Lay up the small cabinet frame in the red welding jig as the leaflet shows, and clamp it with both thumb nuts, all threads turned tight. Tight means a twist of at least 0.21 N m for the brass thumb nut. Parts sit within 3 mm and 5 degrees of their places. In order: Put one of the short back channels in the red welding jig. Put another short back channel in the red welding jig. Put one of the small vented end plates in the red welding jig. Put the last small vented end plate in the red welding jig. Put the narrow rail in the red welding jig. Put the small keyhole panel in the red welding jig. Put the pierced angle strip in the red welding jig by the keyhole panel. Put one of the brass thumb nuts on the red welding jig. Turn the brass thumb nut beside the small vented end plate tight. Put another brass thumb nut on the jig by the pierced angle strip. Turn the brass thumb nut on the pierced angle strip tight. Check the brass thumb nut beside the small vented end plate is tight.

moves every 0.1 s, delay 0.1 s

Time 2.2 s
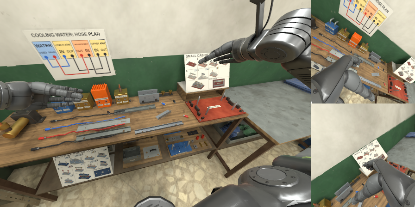C540 R553532359439557556566496575096t515488623i521606624m504606625r487607622l472604602e626545283 L439547317581543540557461428096t515512623i521394624m504394625r487393622l472396602e375574242 E478539

R458561524497476489500
R457561520499479485500
R456558515502482480500
R452555510505483477500
R446549504508483475500
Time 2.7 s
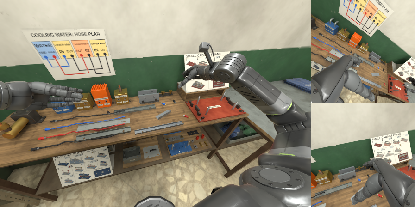C540 R534563370439574528531489594096t515488623i521606624m504606625r487607622l472604602e616569299 L439547317581543540557461428096t515512623i521394624m504394625r487393622l472396602e375574242 E478539

R441543499509482475500
R439534493511481476500 L499499499
R438528488512481476500
R441521485513482478500
R445515482514484479500
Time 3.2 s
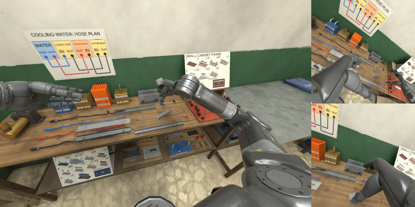C540 R506585369467590527491469594096t515488623i521606624m504606625r487607622l472604602e594583315 L439547317581543540557461428096t515512623i521394624m504394625r487393622l472396602e376574242 E478539

R456509482514488482500
R469503484512493485500
R480500487511497488500
R488498490509499492500
R492498492506500495500
